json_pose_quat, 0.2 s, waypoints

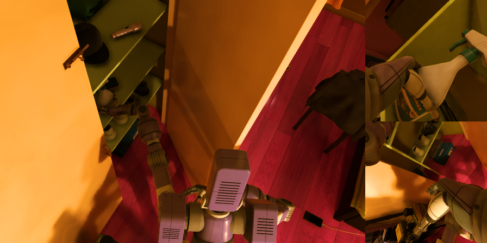R 254 90 712, -62 77 -17, 70 43 -57, 96, tips 15 -12 123, 21 106 124, 4 106 125, -13 107 122. L 710 581 893, 67 74 -9, 74 -67 0, 96, tips 14 22 118, 21 -108 123, 4 -94 125, -12 -97 122. Camera -201 250 2366, 48 -6 -87, 4 -100 9
{"right": {"position": [0.254, 0.090, 0.712], "rotation": [0.636, -0.525, -0.559, -0.091], "gripper": 0.096, "thumb": [0.015, -0.012, 0.123], "index": [0.021, 0.106, 0.124], "middle": [0.004, 0.106, 0.125], "ring": [-0.013, 0.107, 0.122]}, "left": {"position": [0.710, 0.581, 0.893], "rotation": [0.276, -0.674, -0.299, -0.617], "gripper": 0.096, "thumb": [0.014, 0.022, 0.118], "index": [0.021, -0.108, 0.123], "middle": [0.004, -0.094, 0.125], "ring": [-0.012, -0.097, 0.122]}}

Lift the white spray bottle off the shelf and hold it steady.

{"left": {"position": [0.710, 0.581, 0.910], "rotation": [0.277, -0.674, -0.298, -0.617], "thumb": [0.015, 0.009, 0.123], "index": [0.021, -0.105, 0.124], "middle": [0.004, -0.092, 0.125], "ring": [-0.012, -0.096, 0.122]}}
